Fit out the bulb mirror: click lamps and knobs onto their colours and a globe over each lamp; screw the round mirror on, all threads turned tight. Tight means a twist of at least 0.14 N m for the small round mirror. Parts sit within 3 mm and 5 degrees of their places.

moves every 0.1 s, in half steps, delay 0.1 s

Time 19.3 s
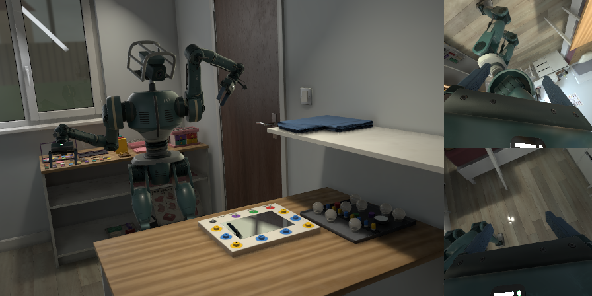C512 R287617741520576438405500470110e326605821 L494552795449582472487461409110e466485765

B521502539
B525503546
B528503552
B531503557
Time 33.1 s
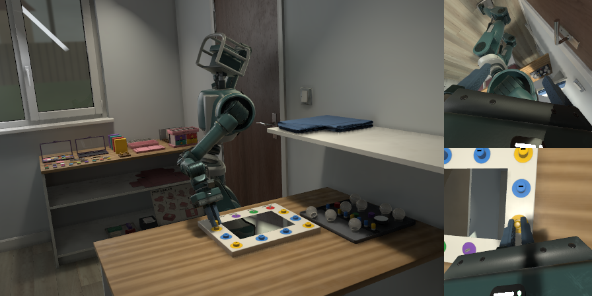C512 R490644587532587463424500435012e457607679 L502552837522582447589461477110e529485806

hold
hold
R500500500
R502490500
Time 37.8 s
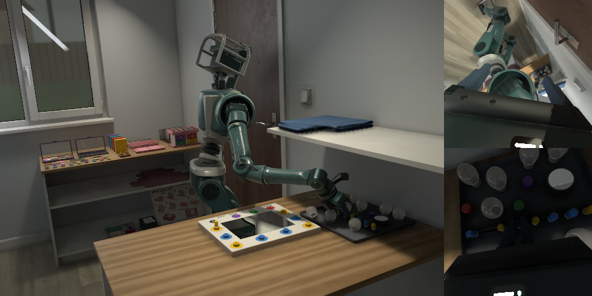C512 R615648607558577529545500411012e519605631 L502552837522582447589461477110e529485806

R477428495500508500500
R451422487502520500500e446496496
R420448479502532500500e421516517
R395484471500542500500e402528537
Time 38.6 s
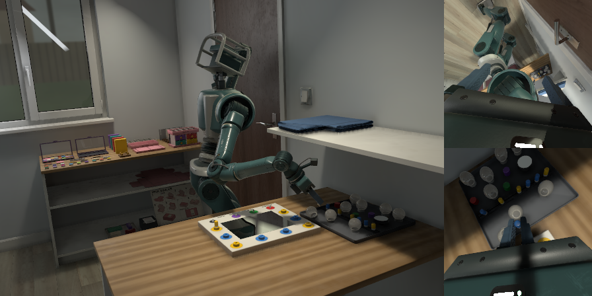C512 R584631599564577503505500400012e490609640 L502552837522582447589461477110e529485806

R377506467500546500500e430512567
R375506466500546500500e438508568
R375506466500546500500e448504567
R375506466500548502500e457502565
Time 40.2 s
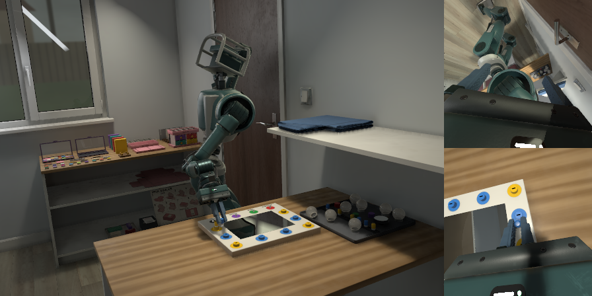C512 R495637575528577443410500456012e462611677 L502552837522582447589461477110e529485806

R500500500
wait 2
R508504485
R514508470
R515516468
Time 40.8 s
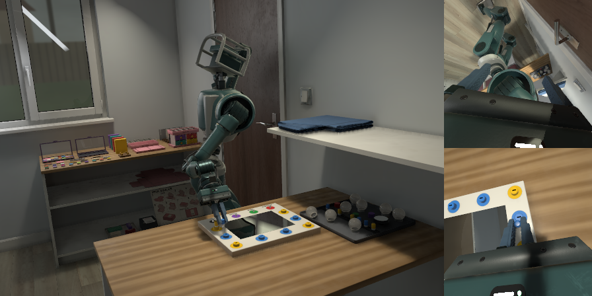C512 R496637573528577443410500456012e462611676 L502552837522581447589461477110e529485806

R512522475
R508520487
R503516496
R500516500
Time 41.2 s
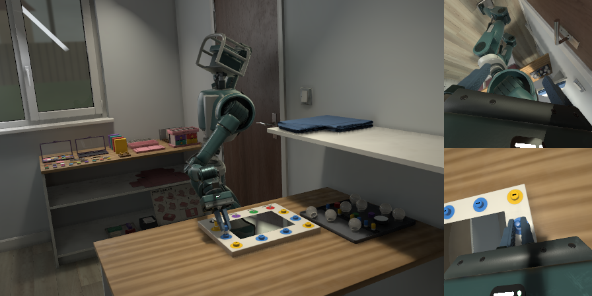C512 R499641568528577443410500456012e465612671 L502552837522582447589461477110e529485806

R500514500
R500514500
hold
hold
R498518502504500503500
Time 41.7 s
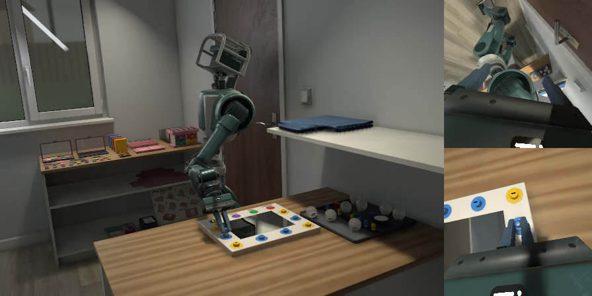C512 R498643568528577442410500456012e465613672 L502552837522581446589461477110e529485806

R495530505506502503500
R493540505510502503500
R493546507511502506500
R493550507511502506500
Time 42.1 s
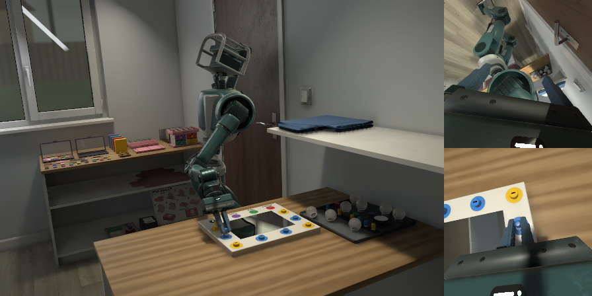C512 R498643568528577442410499456012e465613671 L502553838522581446589461477110e529485806

R493552507
hold
hold
R495532505510500503500
R498516502506500501500
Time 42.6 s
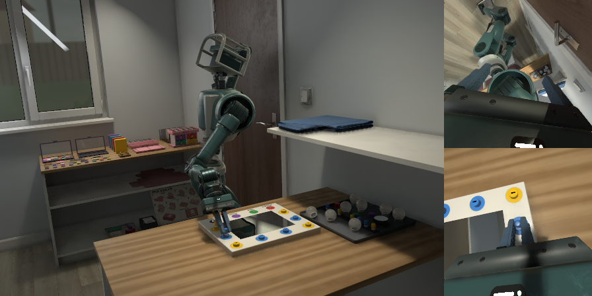C512 R498644568528577442410499456012e465613671 L502553838522581446589461477110e529485806

R500506502502500500500e506504503
R500498500500500500500
R502496500
hold
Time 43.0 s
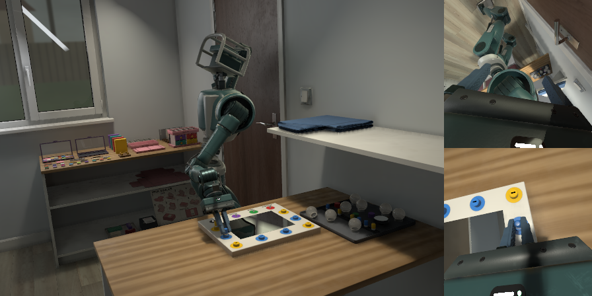C512 R498644568528577442410500456012e466613672 L502552837522582447589461477110e529485806

hold
R502496500500500500511
hold
hold
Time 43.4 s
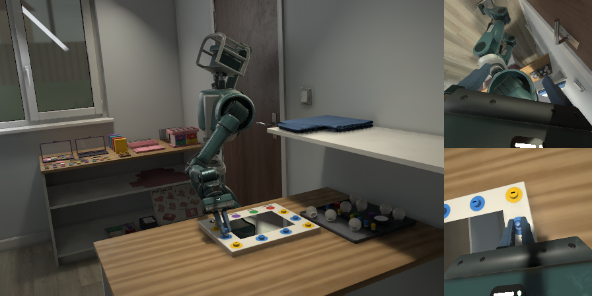C512 R499643568528577443410500456018e466613672 L502552837522582447589461477110e529485806

R498500500
R498490500
R502470500500498500500
R523456507500490500500
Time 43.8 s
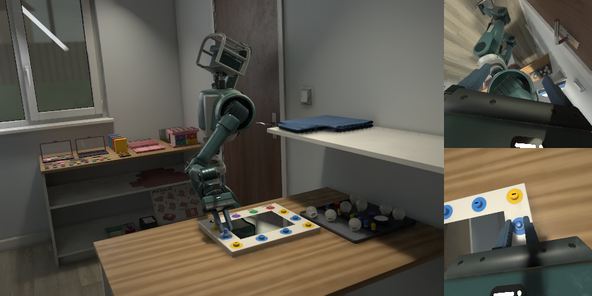C512 R499641568528577443410500456023e466613671 L502552837522582447589461477110e529485806

R558454520500476500500
R587466530500464500500
R604484539500456500500e506500483
R613498542500452500500e515506478
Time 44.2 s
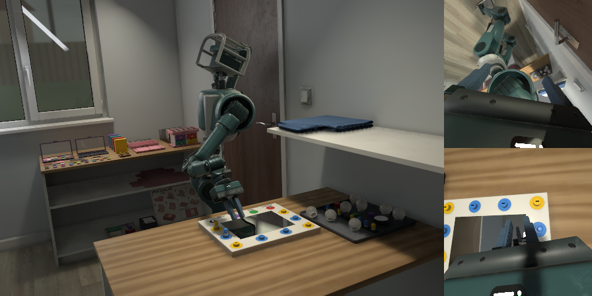C512 R513632573539577449421499438023e464610668 L502552837522582447589461477110e529485806

R615502542500452498500e518504472
R613500544502452500500e521500465
R611500544502452500500
R611500544500452498500
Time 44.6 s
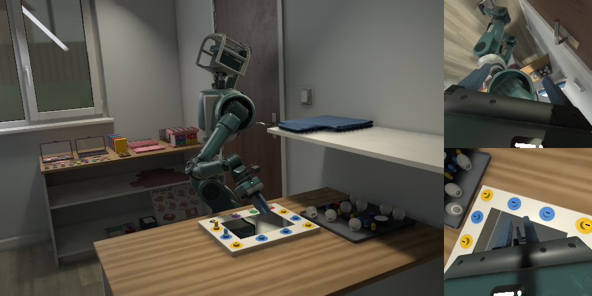C512 R538632583555577467449500414023e467611662 L502552837522582447589461477110e529485806

R609500544500452500500
R609500544500452500500
R607500545502452500500e552498447
R609500546502452500500
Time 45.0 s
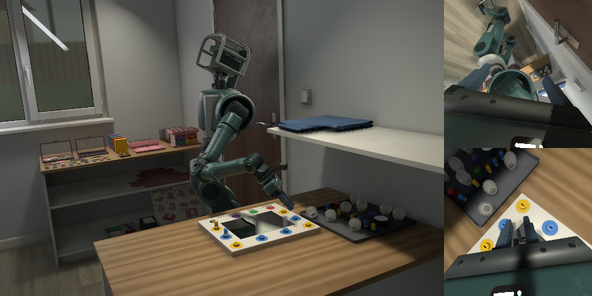C512 R563632593563577490484500401023e475609651 L502552837522581447589461477110e529485806

R607500543500452500500
R607498545500452500500
R605498545500452500500
R599510542500456500500
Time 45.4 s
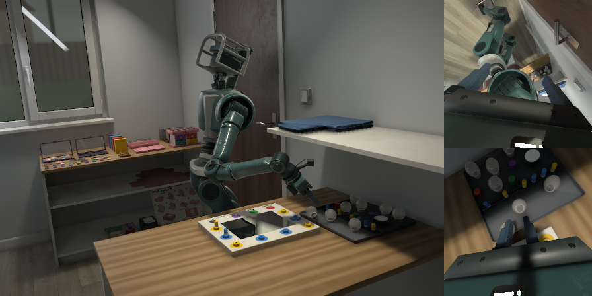C512 R587632603562577514522500402023e490607638 L502552837522581447589461477110e529485806

R587530541500464498500e578494475
R564540531500476498500e560504492
R535542521500488500500
R513530510
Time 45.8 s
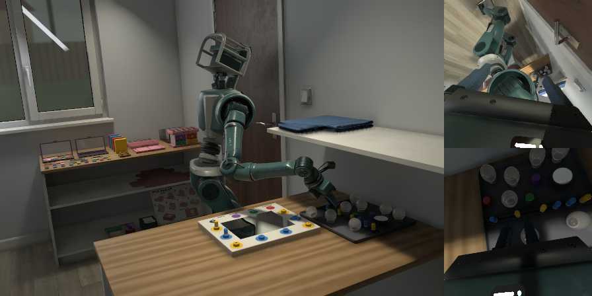C512 R604638611557577529545500411023e506605631 L502552837522582447589461477110e529485806

R502514502
R500504500
hold
hold
hold
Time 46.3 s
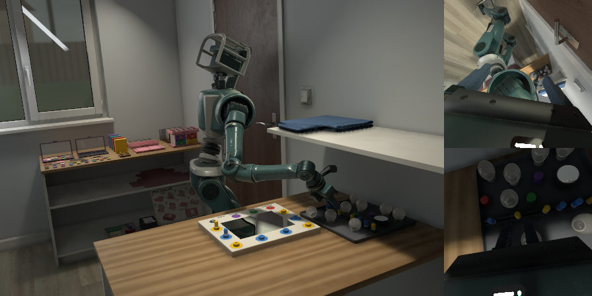C512 R605641612557577529545500411023e508605632 L502552837522582447589461477110e529485806

R511514506
R521526511
R524526514
R523524511
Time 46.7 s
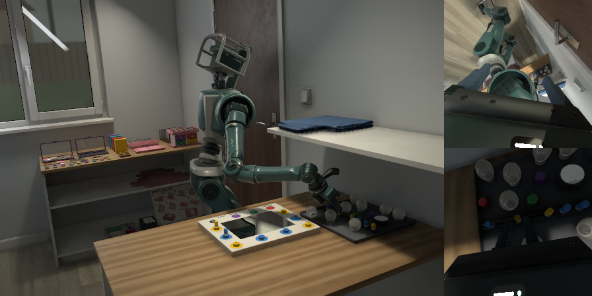C512 R608645613557577529545500411023e509606632 L502552837522582447589461477110e529485806

R515514506
hold
R500500500
R500500500500500500476
hold
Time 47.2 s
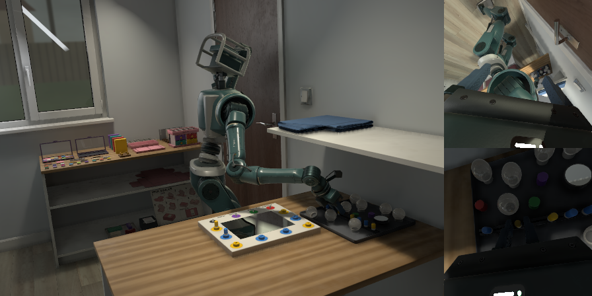C512 R610647615557577529545500411023e512607633 L502552837522582447589461477110e529485806

hold
hold
hold
hold
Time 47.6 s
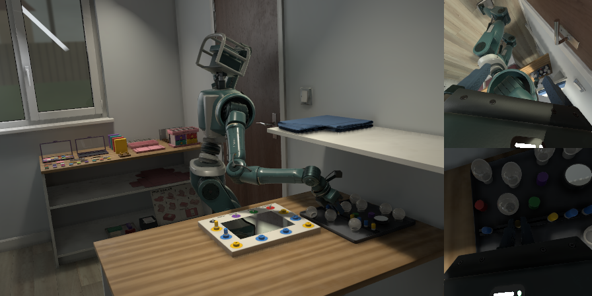C512 R611647615557577529545500411012e512607633 L502552837522582447589461477110e529485806

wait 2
R500490500
R498476500
R487452494500506498500
R472434484500514498500e468492496
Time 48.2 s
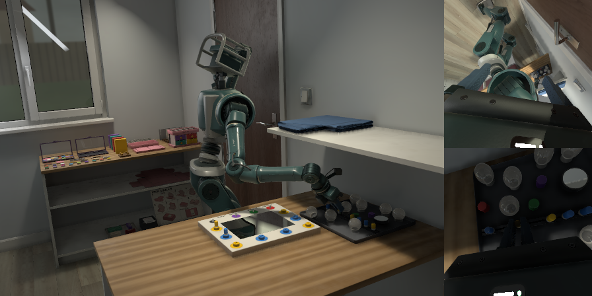C512 R610644614557577528544500410012e512606632 L502552837522582447589461477110e529485806

R440448467502526500500e444504510
R408474451502540500500e419512527
R391490440500548500500e410516540
R390498438500548500500e417514545
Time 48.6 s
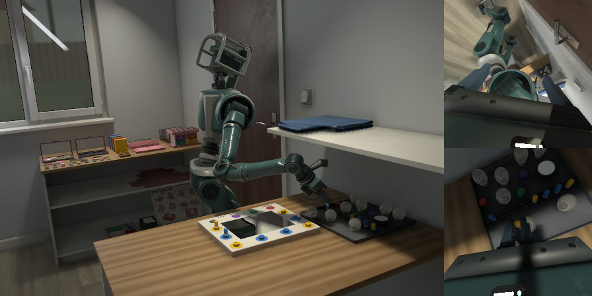C512 R594634606563576514521500402012e499607635 L502552837522582447589461477110e529485806

R392502438500548500500e427512548
R390502438500548500500e434510549
R387502440500548500500e441506548
R387502440500548500500e449504545
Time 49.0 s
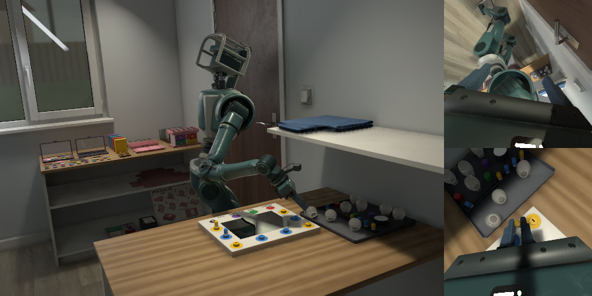C512 R569634592564576490485501401012e482609645 L502552837522582447589461477110e529485806

R386500437498548502500e457502544
R387500440500548502500e466502540
R385502441500548500500
R387502442500548500500
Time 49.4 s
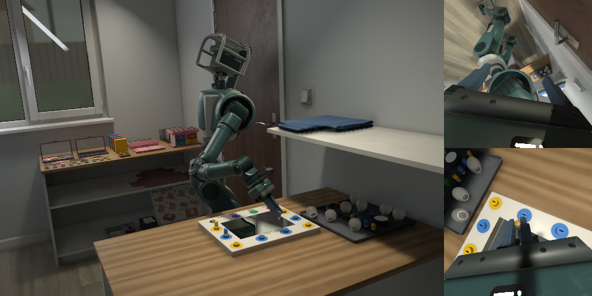C512 R544634579556577468449501414012e472610655 L502552837522582447589461477110e529485806

R385500441500548500500
R383500441498548502500
R385500443498548502500e492500511
R394502447500544500500e497500504
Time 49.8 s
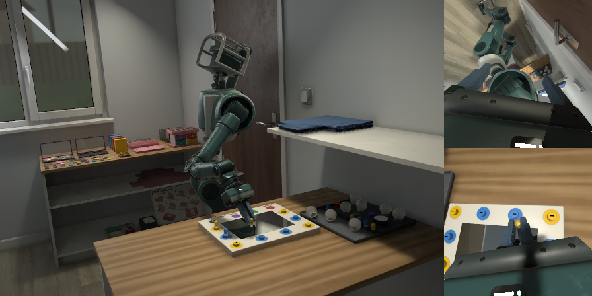C512 R518634565540577450422500438012e467609660 L502552837522582447589461477110e529485806

R427510461500530500500e502500498
R461516476500518502500
R484512488
R497504495500502500500
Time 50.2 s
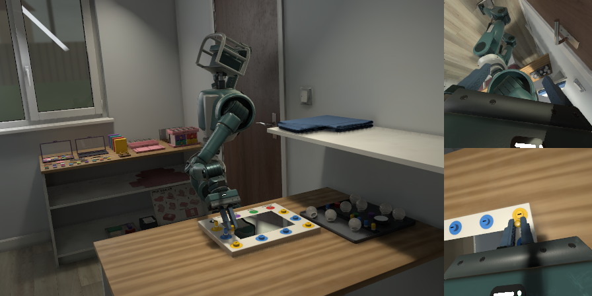C512 R504637558528577443410500456012e467609660 L502552837522582447589461477110e529485806

hold
hold
hold
R508502485
R516506470
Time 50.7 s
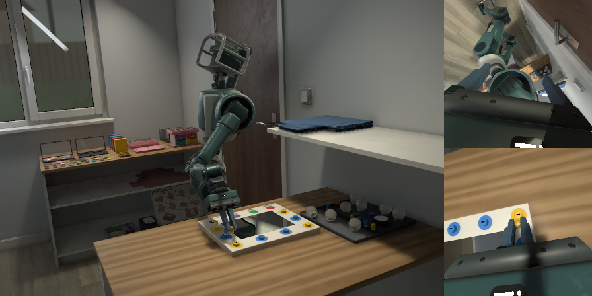C512 R504637557529577443410500456012e468609660 L502552837522581447589461477110e529485806

R517514468
R514520474
R508520487
R503518496
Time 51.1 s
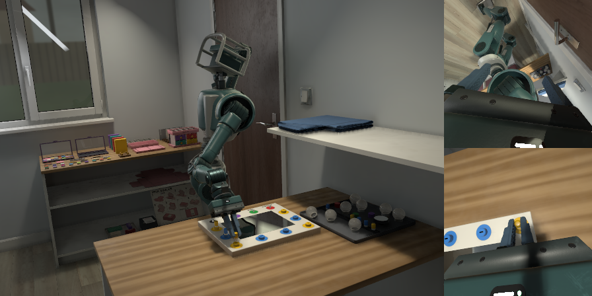C512 R507640551529577443410500456012e471608654 L502552837522582447589461477110e529485806

R498516500
R500516500
R500516500
R502510498500500500500
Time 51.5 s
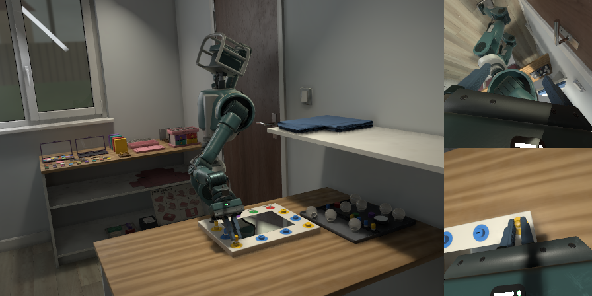C512 R507643551528577442410500456012e472609654 L502552837522581446589461477110e529485806

hold
hold
R497520504504500501500
R495532505508500503500
R493542507510502503500
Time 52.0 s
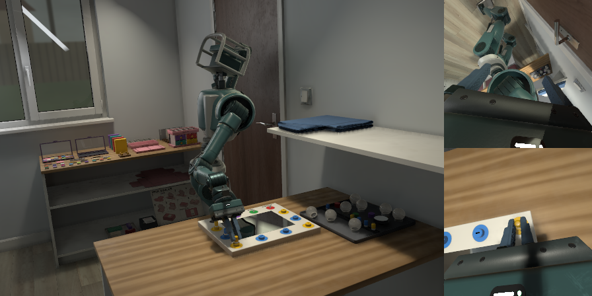C512 R507643551528576442410500456012e472609654 L502552837522581446589461477110e529485806

R491552509511502506500
R491554509513502506500
R491556509
hold
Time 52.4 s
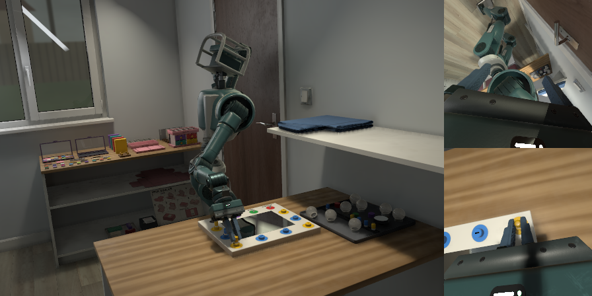C512 R507643551528577442410499456012e472609654 L502553838522581446589460477110e529485806

hold
R495536505510500503500
R497518504506500501500e504506503
R500508502502500500500
R502500500
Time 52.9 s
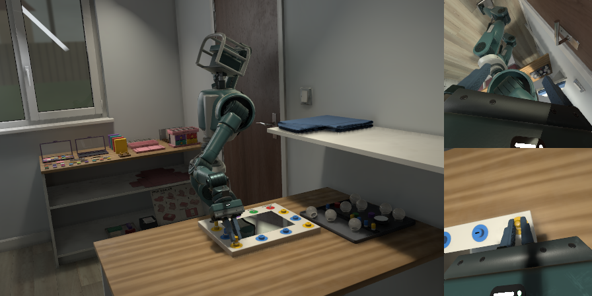C512 R507643551528577442410500456012e472610654 L502553837522581446589461477110e529485806

R502496500500498500500
hold
R502496500
hold
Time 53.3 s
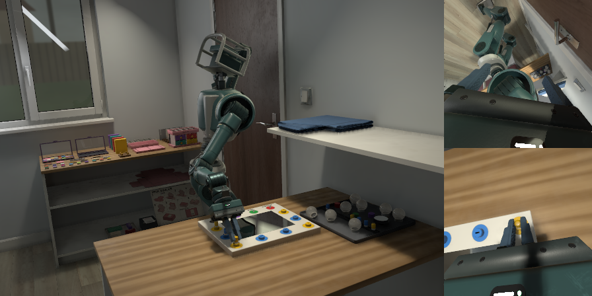C512 R507643551528577442410500456012e472610654 L502552837522582447589461477110e529485806

hold
R500500500500500500500
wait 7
R500500500500500500512
hold
hold
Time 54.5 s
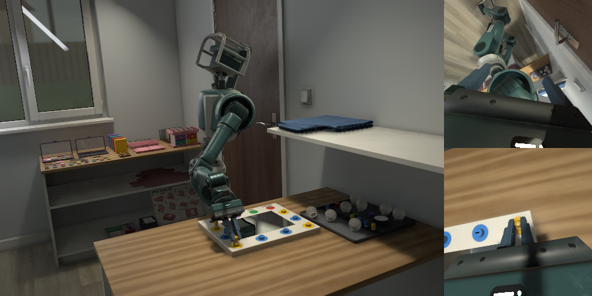C512 R507643551528577442410500456016e472610654 L502552837522582447589461477110e529485806

hold
R500496500
R504474503500498500500
R515452510500494500500
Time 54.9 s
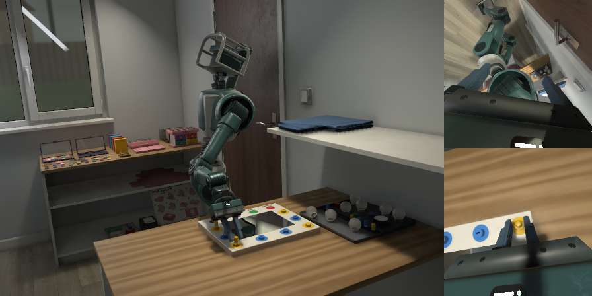C512 R507642551528577443410500456024e472609654 L502552837522582447589461477110e529485806

R546452535500478500500
R578464560500462500500
R596486576500454500500e496506516
R604500581500450500500e502512512
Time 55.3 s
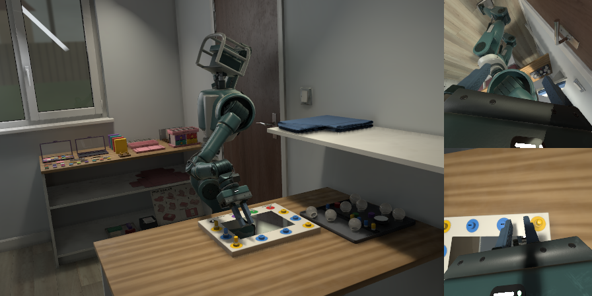C512 R519632560539576449421499439024e469607655 L502552837522582447589461477110e529485806

R605506584502448500500e505508507
R603508585502448498500e508504499
R603506585502448498500e511504493
R603506585500448500500e516504484
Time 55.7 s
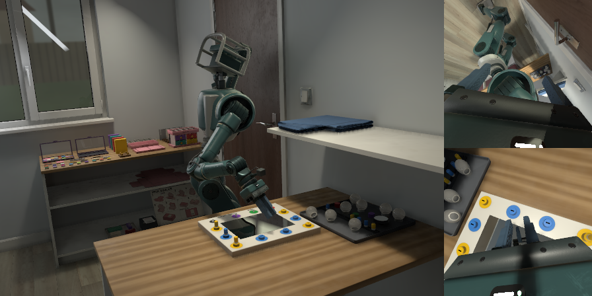C512 R542634579556577468451500413024e470609657 L502552837522582447589461477110e529485806

R603506587500446500500e523504477
R601506587502448500500e528502472
R599504585502448500500e535500467
R597504584502448500500e543500464
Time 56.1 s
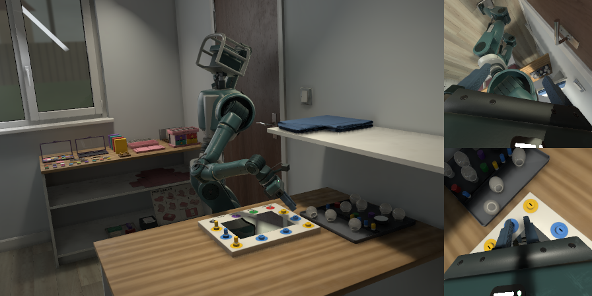C512 R565635598563577492489500401024e475610652 L502552837522582447589461477110e529485806

R599506587500448500500
R595506584500450500500
R592508582502450500500
R582512574502456500500
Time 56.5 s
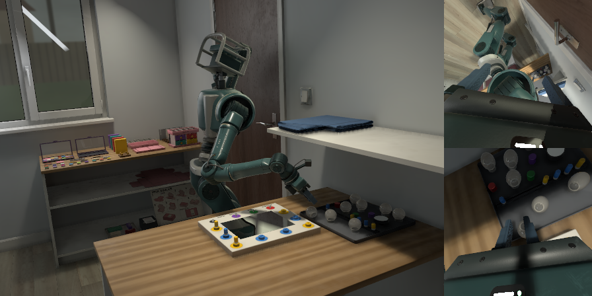C512 R586636617561577518528500404024e486609643 L502552837522581447589461477110e529485806

R556524550500472498500
R527532526500488498500
R509522509
hold
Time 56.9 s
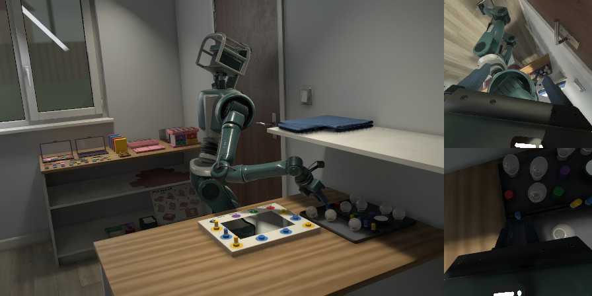C512 R597641627557577529545500411024e496609638 L502552837522581447589461477110e529485806

hold
R500500500
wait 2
R502502500
R511512506
R521524511
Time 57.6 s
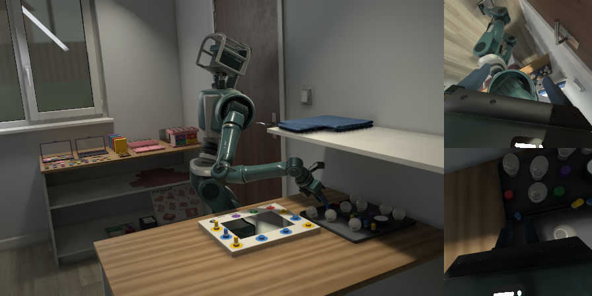C512 R597641627558576529545500411024e496610639 L502552837522582447589461477110e529485806

R523526511
R521522509
R513514506
R506506503
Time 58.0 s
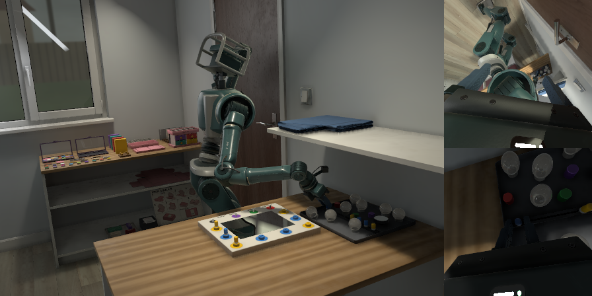C512 R602647629557576529545500411024e500611639 L502552837522582447589461477110e529485806

Re503506505
hold
hold
R500500500500500500476
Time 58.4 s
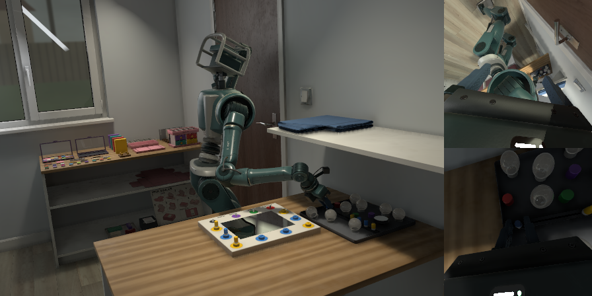C512 R603647630558576529545500411024e501612640 L502552837522581447589461477110e529485806

hold
hold
hold
hold
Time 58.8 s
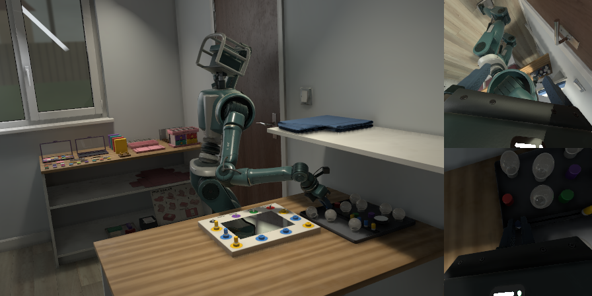C512 R603647630558576529545500411013e501612640 L502552837522582447589461477110e529485806

hold
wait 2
R500490500
R494478499500502500500
R473466494500514500500
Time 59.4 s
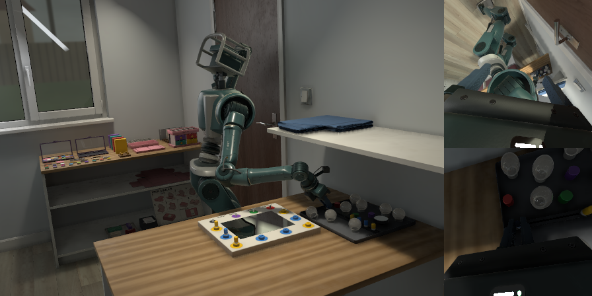C512 R603646630558576529545500411012e501612640 L502552837522582447589461477110e529485806

R449460487500528500500
R426462478500540500500
R412466467500548500500e418508553
R408474453500552500500
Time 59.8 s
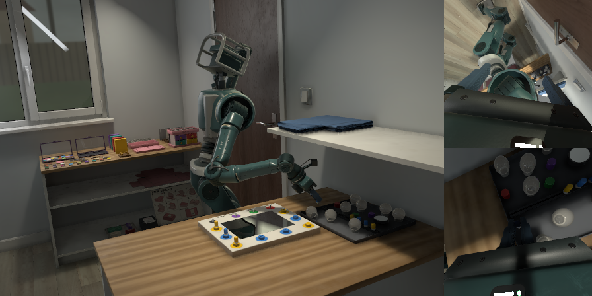C512 R589638626563577514522500402012e489612643 L502552837522582447589461477110e529485806

R411482441500552500500
R413490429500552500500
R416496422500552500500
R417498416498552500500
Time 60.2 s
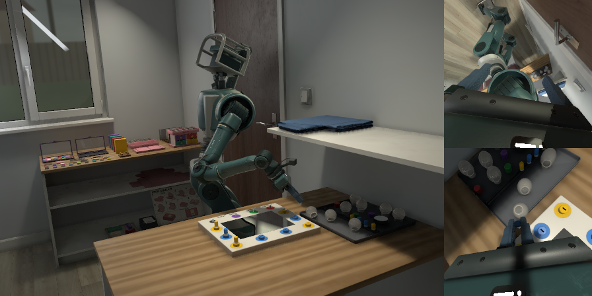C512 R570634612563577489482500402012e475612656 L502552837522582447589461477110e529485806

R415500413498552500500
R415500415500552500500
R415500415500552500500e499508518
R415500415500552502500
